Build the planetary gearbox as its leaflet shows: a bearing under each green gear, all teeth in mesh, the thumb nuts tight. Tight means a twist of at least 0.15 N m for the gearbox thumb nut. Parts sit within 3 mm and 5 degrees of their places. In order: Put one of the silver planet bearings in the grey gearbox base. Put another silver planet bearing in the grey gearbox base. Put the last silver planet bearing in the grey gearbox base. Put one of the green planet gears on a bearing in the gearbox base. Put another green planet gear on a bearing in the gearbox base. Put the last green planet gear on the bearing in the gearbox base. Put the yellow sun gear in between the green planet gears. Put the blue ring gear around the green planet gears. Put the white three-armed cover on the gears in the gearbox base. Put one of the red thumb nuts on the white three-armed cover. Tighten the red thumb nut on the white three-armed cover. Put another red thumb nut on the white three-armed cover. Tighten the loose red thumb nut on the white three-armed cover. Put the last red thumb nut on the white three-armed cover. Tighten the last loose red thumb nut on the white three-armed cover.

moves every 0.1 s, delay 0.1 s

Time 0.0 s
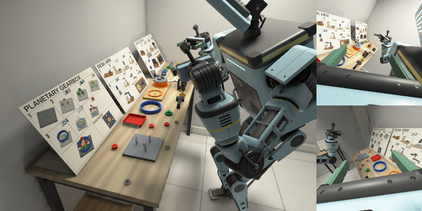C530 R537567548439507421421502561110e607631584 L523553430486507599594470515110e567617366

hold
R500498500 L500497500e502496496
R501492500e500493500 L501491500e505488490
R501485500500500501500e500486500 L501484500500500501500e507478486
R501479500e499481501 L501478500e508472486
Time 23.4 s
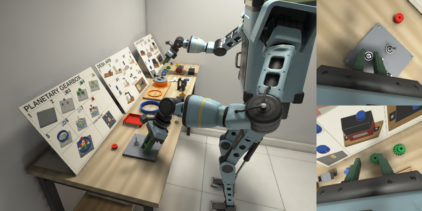C530 R509625648452584527549500587044e608584610 L482639401451586486473500596021e577579373

hold
L499501500
L499500499
L499493499
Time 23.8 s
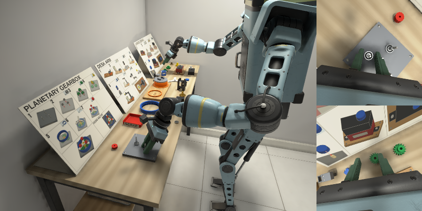C530 R509625648452584527549500587044e608584610 L482639401452587486473500596029e577578373

L500483500
L501470503500501500500
L505465509500503500504
L514473522500507499500
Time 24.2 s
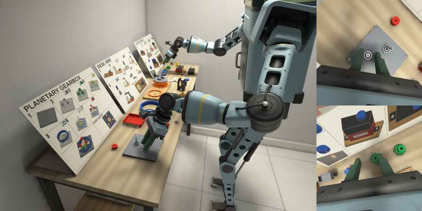C530 R508625648452584527549500587044e608584610 L483633401452587487473500596029e576576371

L523487534500510499507
L528496541500510499500
L529500543500510498500
L529502543500511498500
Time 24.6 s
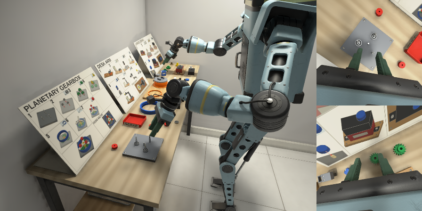C530 R509625648452584527549500587044e608584610 L491625414451587492485501599036e577573369

L528501542500511499505
L529502542501510498500e499510508
L529502542501510498503
L529502543500511499500
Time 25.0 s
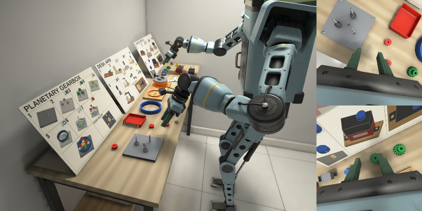C530 R509625648452584527549500587044e608584610 L503625432453588500501501600041e578578372

L529502542500511499500
L527507539500510498500
L523513532500510498500
L515516522500508499500
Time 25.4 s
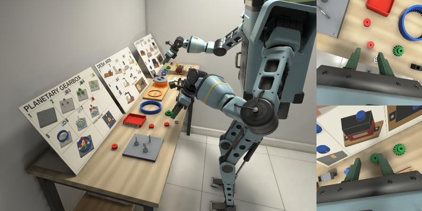C530 R509625648452584527549500587044e608584610 L515627450455589507516500599044e577585379

L508515511501505500505
L504509504
L501503501
L500500501500500500497
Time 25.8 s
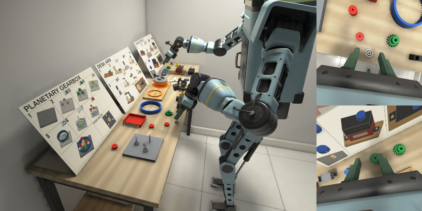C530 R509625648452584527549500587044e608584610 L520632457456589511524500597049e579588381

hold
hold
hold
L498507501500500500492
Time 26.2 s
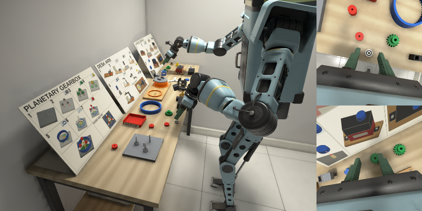C530 R509625648452584527549500587044e608584610 L520632457456589511524500597046e579588381

L496514502500500500485
L496518502
L497517501
L499515500
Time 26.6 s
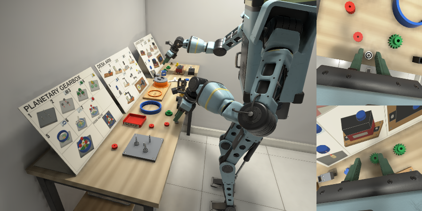C530 R509625648452584527549500587044e608584610 L518638458456589511525500597031e579590383

L500512500
L500507500
hold
hold
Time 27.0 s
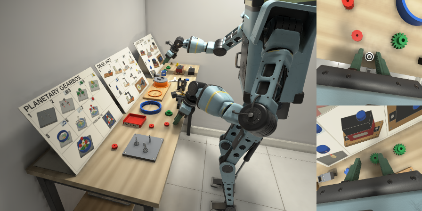C530 R509625648452584527549500587044e608584610 L518642458456589511525500597031e580591384

L500500500500500500478
hold
hold
hold
hold
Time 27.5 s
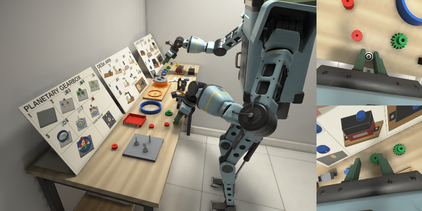C530 R509625648452584527549500587044e608584610 L518642458456589511525500597021e580591384

hold
L500492500
L499482499
L496470496500497500500
L493463492500494500500
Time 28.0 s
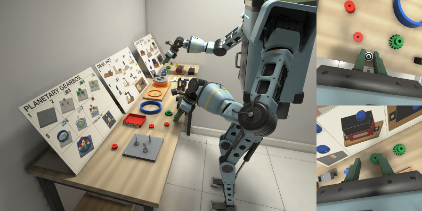C530 R509625648452584527549500587044e608584610 L518637457456589511524500597021e579590383

L484468480500492500500
L475479468499490500500
L469489462500489500500
L468495460500489500500
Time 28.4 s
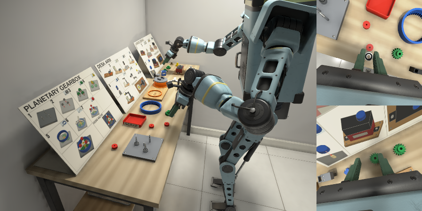C530 R509625648452584527549500587044e608584610 L510625447455589505511500599021e576585380

L468498459500489500500
L469498460500489500500
L470499461499490500500
L473501464499491501500
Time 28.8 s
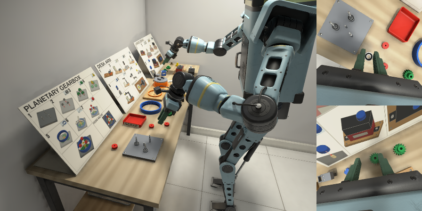C530 R509625648452584527549500587044e608584610 L496624430455589498495500600021e575580375

L477503471500492501500
L482504477500494500500
L487505483500495500500
L490506487500496500500
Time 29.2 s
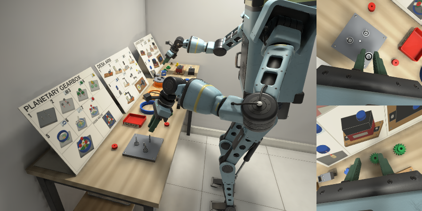C530 R509625648452584527549500587044e608584610 L487626418456589493484500599021e573577374

L495504493
L498501498
hold
hold
L501504500500500501500
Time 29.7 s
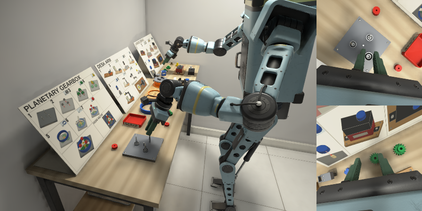C530 R509625648452584527549500587044e608584610 L485627415456589492482500598021e573578374

L501507500
L501509500
L500509500
L500509500
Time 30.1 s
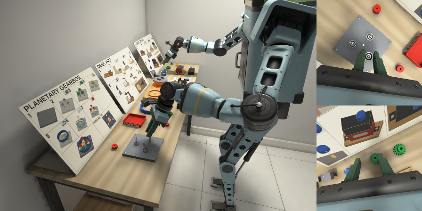C530 R509625648452584527549500587044e608584610 L486630415455589492482500598021e574578375

L500507500
L500504500
hold
hold
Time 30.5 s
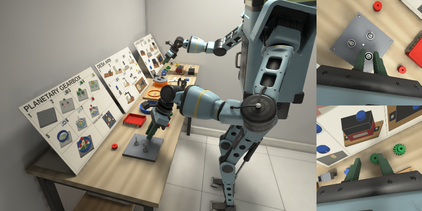C530 R509625648452584527549500587044e608584610 L486633415455589492482500598021e574579375

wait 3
L500501500
L500503500
L500504500
L500503500
L500503500
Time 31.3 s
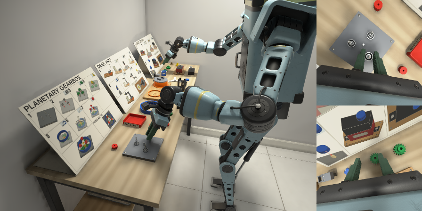C530 R509625648452584527549500587044e608584610 L486634415455589492482500598021e574580376

L500505500
L500505500
L500505500
L500505500
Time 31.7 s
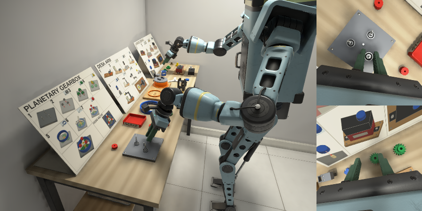C530 R509625648452584527549500587044e608584610 L485636415455589492482500598021e574580376

L500506500
L500505500
L500505500
L500505500
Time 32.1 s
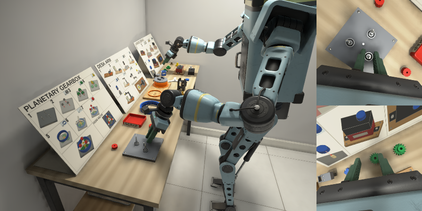C530 R509625648452584527549500587044e608584610 L485638415455589492482500598021e574581377

L500505500
L500504500
hold
hold
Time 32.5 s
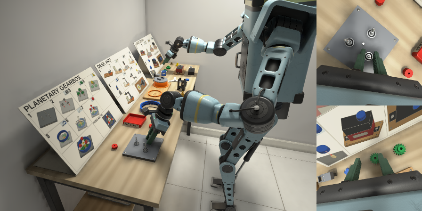C530 R509625648452584527549500587044e608584610 L485639415455589492482500598021e575582377

hold
hold
L500501500500500500515
L500501500500500500508
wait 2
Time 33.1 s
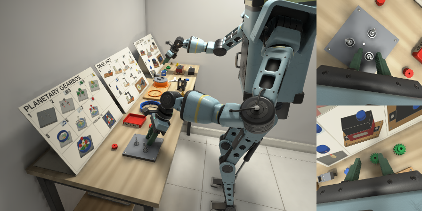C530 R509625648452584527549500587044e608584610 L486639415455589492482500598035e575582377

L500501499
hold
L500496499
L500487499
L500474503500501500504
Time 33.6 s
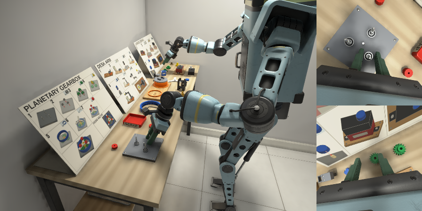C530 R509625648452584527549500587044e608584610 L486639415455589492482500598029e575582377

L503464509500504500500
L508468522500508500500
L515482538500511501500
L520495549500513501503
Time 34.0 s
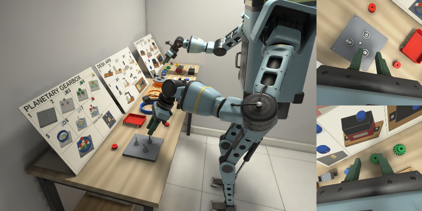C530 R509625648452584527549500587044e608584610 L487626419454589495488500599033e573578374

L521499552500514501500
L521501552500514501503
L522502552501514501500
L522502552501514501503
